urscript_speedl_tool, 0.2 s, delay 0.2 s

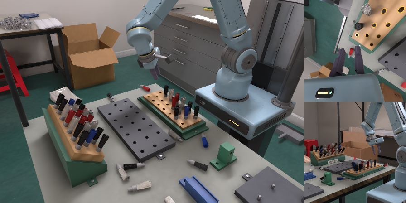R 27 388 814, 35 92 18, -25 28 -93, 25. Base. Camera 1307, 2 53 85, 100 -3 0

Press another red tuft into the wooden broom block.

speedl(in_tool([-0.063, -0.049, 0.004, -0.28, -0.49, 0.47]), a=5)
rq_move(167)
set_base([0.000, 0.000, 0.00])
